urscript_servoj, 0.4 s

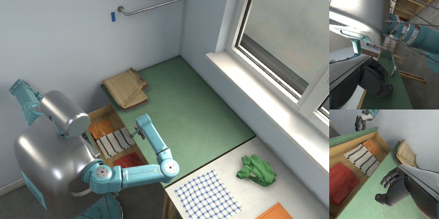R joints 84 38 -74 115 73 -76 1, 464 -96 903, 5 -24 -97, 33 92 -21, 29, tips 15 25 124, 21 69 125, 4 69 125. L joints 70 81 -121 108 -4 43 2, 273 254 732, 34 -52 -79, 34 85 -41, 30, tips 15 -24 124, 21 -69 125, 4 -69 125. Torso joints 237. Base. Camera -113 -735 2218, 48 40 -78, 67 -74 3
servoj([1.4736, 0.6698, -1.2928, 2.0109, 1.2737, -1.3278, 0.0212]) # right
rq_move(177) # right
set_thumb([0.015, 0.025, 0.124]) # right
set_index([0.021, 0.069, 0.125]) # right
set_middle([0.004, 0.069, 0.125]) # right
servoj([1.2136, 1.4199, -2.1130, 1.8901, -0.0740, 0.7450, 0.0370]) # left
rq_move(176) # left
set_thumb([0.015, -0.024, 0.124]) # left
set_index([0.021, -0.069, 0.125]) # left
set_middle([0.004, -0.069, 0.125]) # left
set_torso([0.237])
set_base([0.000, 0.000, 0.0000])

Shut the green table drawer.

servoj([1.4734, 0.6697, -1.2928, 2.0093, 1.2743, -1.3273, 0.0199]) # right
servoj([1.1588, 1.3132, -2.0237, 1.7991, 0.0658, 0.7335, -0.1111]) # left
rq_move(175) # left
set_thumb([0.015, -0.025, 0.124]) # left
